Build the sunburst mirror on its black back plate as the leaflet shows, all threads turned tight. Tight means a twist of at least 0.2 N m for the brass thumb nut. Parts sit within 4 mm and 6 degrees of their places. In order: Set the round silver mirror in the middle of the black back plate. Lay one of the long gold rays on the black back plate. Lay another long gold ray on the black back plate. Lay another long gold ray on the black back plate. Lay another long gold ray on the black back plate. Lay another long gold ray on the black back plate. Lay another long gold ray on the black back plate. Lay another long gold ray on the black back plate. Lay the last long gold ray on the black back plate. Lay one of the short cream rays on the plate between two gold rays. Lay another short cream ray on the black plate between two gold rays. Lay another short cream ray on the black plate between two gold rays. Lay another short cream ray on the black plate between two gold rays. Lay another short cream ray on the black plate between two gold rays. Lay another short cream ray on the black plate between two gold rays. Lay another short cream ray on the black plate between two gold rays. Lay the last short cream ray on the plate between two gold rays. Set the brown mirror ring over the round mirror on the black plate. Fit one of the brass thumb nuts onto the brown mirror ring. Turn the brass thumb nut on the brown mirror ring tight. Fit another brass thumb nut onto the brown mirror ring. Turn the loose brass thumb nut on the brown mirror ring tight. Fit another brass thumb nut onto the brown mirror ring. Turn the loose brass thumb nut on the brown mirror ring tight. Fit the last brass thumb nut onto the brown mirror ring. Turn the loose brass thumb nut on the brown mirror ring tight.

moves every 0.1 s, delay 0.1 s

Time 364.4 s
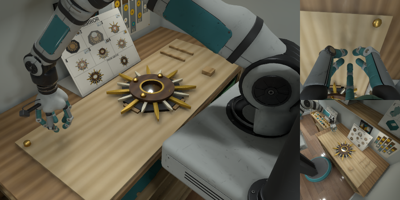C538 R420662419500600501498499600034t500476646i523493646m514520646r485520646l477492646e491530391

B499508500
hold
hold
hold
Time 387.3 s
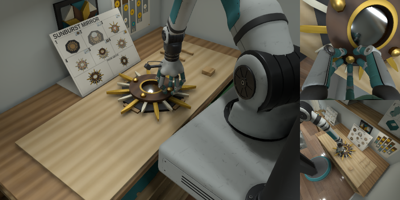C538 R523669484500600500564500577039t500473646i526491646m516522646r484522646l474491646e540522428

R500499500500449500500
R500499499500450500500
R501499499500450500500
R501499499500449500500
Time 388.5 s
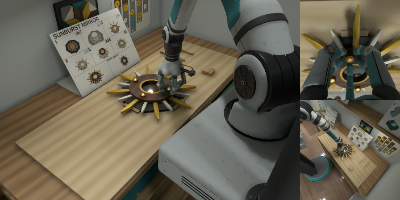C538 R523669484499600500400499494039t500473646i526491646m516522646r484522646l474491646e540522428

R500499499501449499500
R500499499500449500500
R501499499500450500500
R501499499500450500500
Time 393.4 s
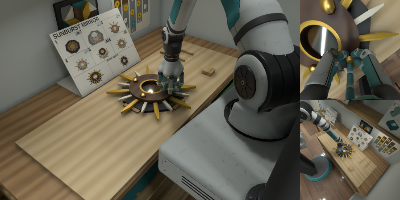C538 R523670484500600501553500415020t500482647i517494647m511514647r490514646l483495646e539523429

Rt500510495i488505493m495490494r507487492l508501496
R501499500500500500500m496490494l507501497
Rt500511494i486506492m495488493r508486491l509501496
Rm495489494
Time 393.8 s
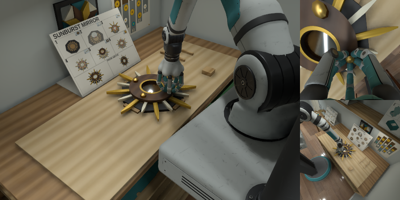C538 R523670484500600500547500412020t500482647i517494647m511515646r490514647l483495646e540523429

Rt500505498i494502497m498495498r504494497l504501498
R500499499500499500500t500499500i501500500m500500501r500500501l499500500
R500499499500498500500m500501500r500501500
R501499499500496500500t500499500m500500499
R501500500500490500500i500500499m501500499r499501499l499499499
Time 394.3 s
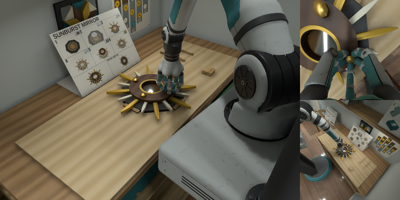C538 R523670484500600500549500413024t500480647i519494647m511516647r489516647l481495646e540523429

R500500500500482500500t500498499i501499499m502501499r499501499l498499499
R500499499500471500500t500495500i506497500m504504500r496505500l494498500
R501499499500461500500t500493500i508497500m505507500r495508500l493498501
R501499499500455500500i506498500m503505500r496505500
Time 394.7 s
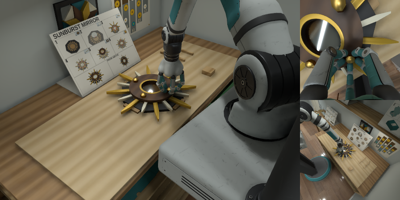C538 R523670484500600500570500429028t500478646i520493646m513518646r488518647l479493645e540523429

R501499499500451500500
R500499499500449500500i501500500
R500499499500449500500
R500499499500449500500
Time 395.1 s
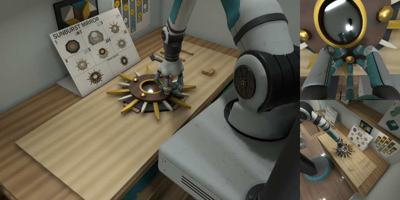C538 R523670484500600500600500504040t500473647i526491646m516522646r484523647l474492646e540523429

R501499499500450500500
R501499499500450500500
R501499499500449500500
R500499499500449500500
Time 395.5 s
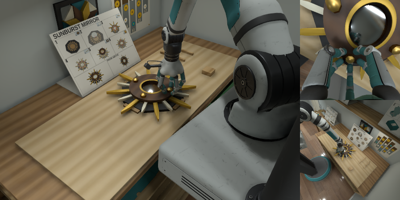C538 R523670484500600500576500565040t500473647i526491646m516522646r484523647l474492646e540523429

R500499500500449500500
R500499500500449500500
R501499499500450500500
R501499499500450500500
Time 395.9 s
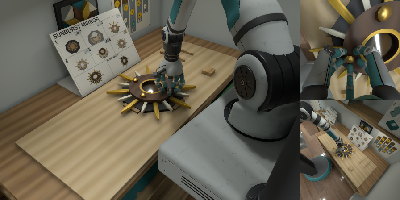C538 R523670484500600500498500600040t500473647i526491646m516523646r484523647l474492646e540523429

R501499499500449500500
R500499499500449500500
R500499499500449500500
R500499499500449500500
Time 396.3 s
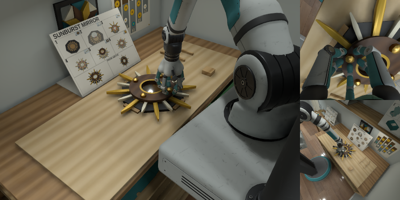C538 R523670484500600500429500570040t500473647i526491646m516523646r484523647l474492646e540523429

R501499499500450500500
R501499499501450500500
R501499500501449500500
R500499500500449500500
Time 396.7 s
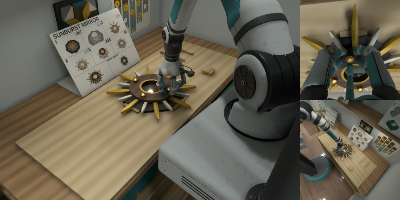C538 R523669484500600501400500500040t500473647i526491646m516523646r484523647l474492646e540522428

R500499499500449500500
R500499499500449500500
R501499499501449499500
R501499499501450500500
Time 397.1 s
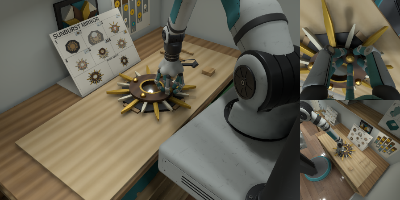C538 R523669484500600500429500430040t500473647i526491646m516523646r484523647l474492646e540523429

R500499499500450500500
R500499499500449500500
R501499499500459500500
R501499499500479500500
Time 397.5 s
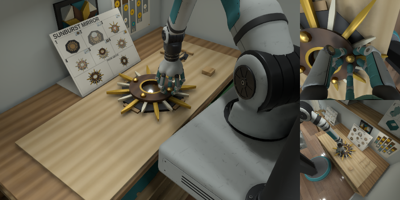C538 R523669484500600500496500400040t500473647i526491646m516523646r484523647l474492646e540522428

hold
hold
Rt500501500i499501500m500499500r501499500l501500500
R500499499500501500500t500505500i496502500m498497500r503496500l504501500
hold
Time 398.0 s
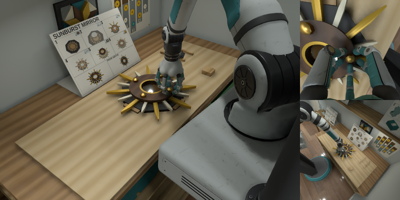C538 R523669484500600500507500400039t500473647i526491646m516522646r484522647l474492646e540522428

R501499500501501500500t500505500i495501500m497497500r503496500l505501500
R501499500501502500500t500505500i495501500m497497500r503496500l505501500
R501499499500504500500t500505500i495501500m497496500r503496500l505501500
R500499499500509500500t500505500i495502500m497496500r503496500l505502500
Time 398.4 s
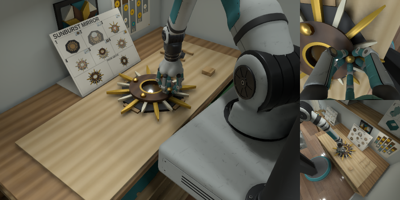C538 R523669484500600501505501400028t500479647i521493647m514519646r487518647l479493647e540522428

R500499499500517500500t500500499i495502500m497496500r503495500l505502500
R501499499500529500500t500499499i500500499m499498500r500499499l500500499
R501500499500541500500t500506497i493502496m496496497r504494496l506501496
R500500499500547501500t500511496i488504493m493492494r507490493l512503493
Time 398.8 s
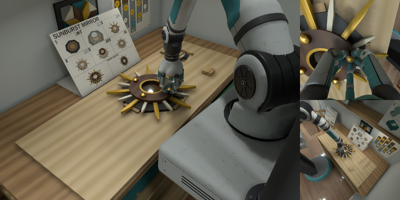C538 R523669484500600501485501401023t500480647i518494648m512516647r489516648l482494648e540522428

R500500499500550501500t500513494i485506491m490489491r509486491l516504491
R500499499500551500500m490489492l515504492
R500499499500551500500i486505492
R500499500500551500500
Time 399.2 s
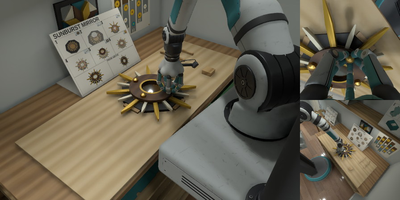C538 R523670484500600501418500443020t500483646i516495646m511515646r489515646l483495646e540523429

R500499500500552500500
R500499500500552501500
R500499500500551501500
R500499500500551500500
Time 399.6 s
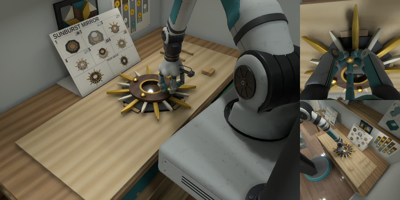C538 R523670484500600500402500518020t500483646i516495646m511515646r490515646l483494646e540523429

R500499500500551500500
R500499500500551501500
R500499500500551501500
R500499500500552500500
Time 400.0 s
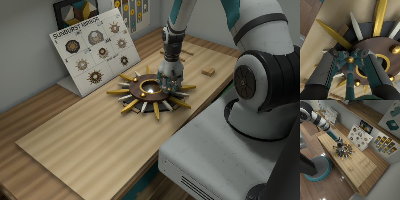C538 R523670484500600500443500582020t500483646i516495646m511515646r490515646l483494646e540523429

R501499500500552500500i486504493m490490493
R501499500500551500500
R501499500500551500500
R501499500501551500500
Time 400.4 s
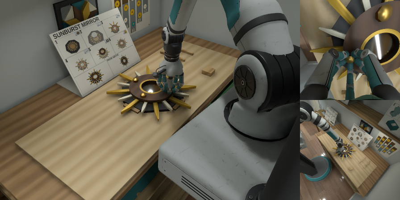C538 R523670484500600500518500598020t500483646i516494646m511515646r490515646l483494646e540523429

R501499500501551500500
R501499499500551501500
R501499499500552501500i486503492m489490492l515503492
R501499499500552500500
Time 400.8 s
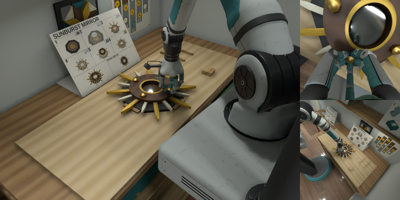C538 R523670484500600500582500558020t500483646i516495646m511515646r490515646l483494646e540523429

R501499499500551500500
R501499499500551500500
R501499499500551500500
R501499499500551500500
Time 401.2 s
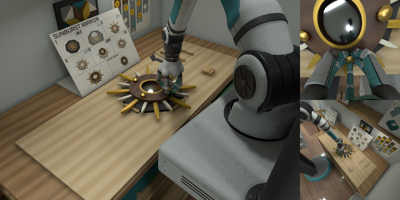C538 R523670484500600500599500483020t500483646i516494646m511515646r490515646l483494646e540523429

R501499499500552500500
R500499499500551500500
R500499499500536500500
R500499499500515500500
